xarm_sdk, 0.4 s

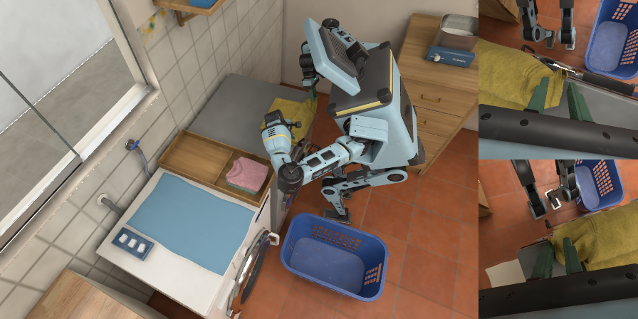R 294 -153 878, -29 31 -90, 26 94 24, 18. L 356 168 878, -37 -21 -91, 8 96 -25, 30. Base. Camera 244 1070 2023, 24 -53 -82, -95 -28 -10
right.set_servo_cartesian([293.9, -153.0, 877.9, 165.1, -20.7, 170.1])
right.set_gripper_position(135)
left.set_servo_cartesian([356.0, 167.7, 877.9, -164.5, -19.9, 170.0])
left.set_gripper_position(235)
base.move(0.0, 0.0, 0.0)

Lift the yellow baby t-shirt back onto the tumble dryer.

right.set_servo_cartesian([299.1, -161.4, 906.7, 167.0, -19.3, 170.0])
right.set_gripper_position(265)
left.set_servo_cartesian([363.9, 174.4, 906.4, -166.6, -19.0, 170.2])
left.set_gripper_position(281)
base.move(-0.1, -0.1, 0.0)
